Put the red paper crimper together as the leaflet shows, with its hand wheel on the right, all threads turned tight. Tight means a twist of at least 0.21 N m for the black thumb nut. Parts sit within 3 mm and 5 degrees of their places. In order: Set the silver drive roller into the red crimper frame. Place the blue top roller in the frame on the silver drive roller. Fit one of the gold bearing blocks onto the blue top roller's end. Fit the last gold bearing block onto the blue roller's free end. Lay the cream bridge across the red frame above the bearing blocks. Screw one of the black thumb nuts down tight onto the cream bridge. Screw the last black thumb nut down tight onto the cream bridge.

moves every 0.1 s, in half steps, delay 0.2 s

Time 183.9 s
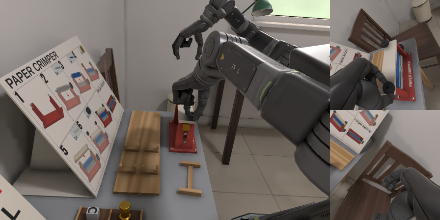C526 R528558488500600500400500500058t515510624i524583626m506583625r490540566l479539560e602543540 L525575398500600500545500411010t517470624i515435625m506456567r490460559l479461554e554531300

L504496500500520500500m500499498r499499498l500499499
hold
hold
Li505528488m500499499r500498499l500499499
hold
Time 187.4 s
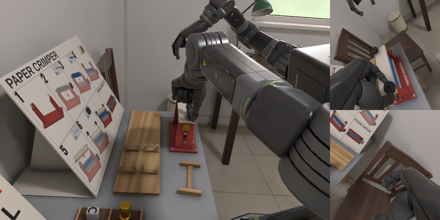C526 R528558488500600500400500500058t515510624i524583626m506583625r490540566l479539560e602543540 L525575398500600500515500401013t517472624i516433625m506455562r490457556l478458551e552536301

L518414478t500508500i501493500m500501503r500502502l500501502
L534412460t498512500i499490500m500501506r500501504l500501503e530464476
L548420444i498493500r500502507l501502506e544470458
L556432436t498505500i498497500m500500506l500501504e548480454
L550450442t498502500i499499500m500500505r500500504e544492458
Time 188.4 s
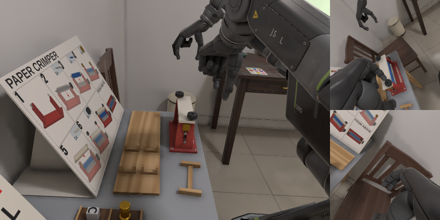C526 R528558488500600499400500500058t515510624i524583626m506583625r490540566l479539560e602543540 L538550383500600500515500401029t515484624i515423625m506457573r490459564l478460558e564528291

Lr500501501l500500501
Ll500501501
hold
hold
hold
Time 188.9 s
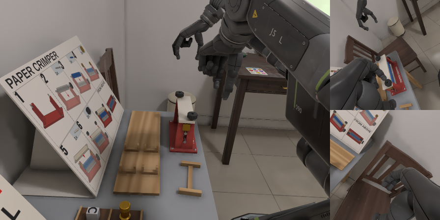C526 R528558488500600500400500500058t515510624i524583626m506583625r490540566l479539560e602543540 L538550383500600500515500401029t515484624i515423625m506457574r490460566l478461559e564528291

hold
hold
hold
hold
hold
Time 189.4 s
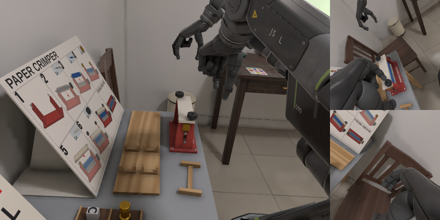C526 R528558488500600500400500500058t515510624i524583626m506583625r490540566l479539560e602543540 L538550383500600500515500401029t515484624i515423625m506457574r490460566l478461559e564528291

done
